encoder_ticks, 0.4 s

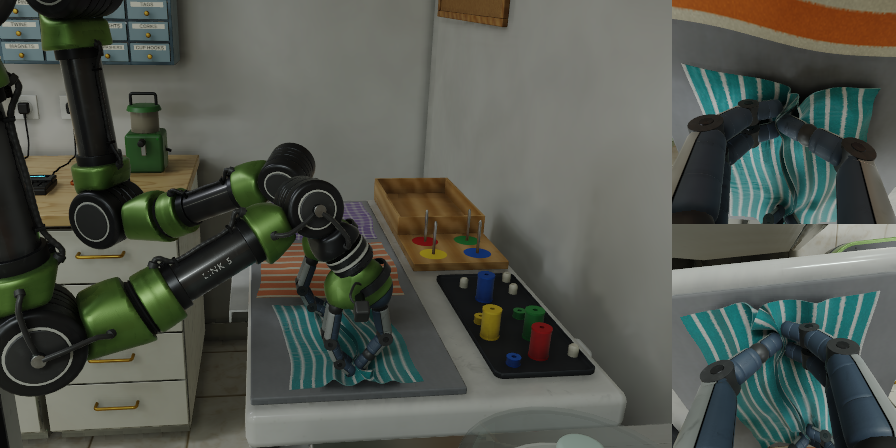R joints -19 -1 117 -12 -79 -162, 481 -106 30, -3 0 -100, -100 0 3, 0, tips 0 -10 146, 12 5 147, -12 6 147. L joints -26 -2 116 -17 -79 -156, 464 68 26, -2 0 -100, 100 0 -2, 0, tips 0 3 135, 12 -10 141, -12 -9 140. Torso joints 628. Base. Camera 356 -886 513, 12 93 -34, 99 -12 2
1832,2032,3374,1913,1153,199,0,0,-10,146,12,5,147,-12,6,147,1753,2026,3371,1860,1149,274,0,0,3,135,12,-10,141,-12,-9,140,628,0,0,2048

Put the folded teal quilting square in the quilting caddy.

1833,2032,3373,1913,1154,199,0,0,25,122,12,-25,129,-12,-22,130,1750,2019,3377,1859,1146,276,31,0,25,145,12,-24,147,-12,-24,146,629,0,0,2048
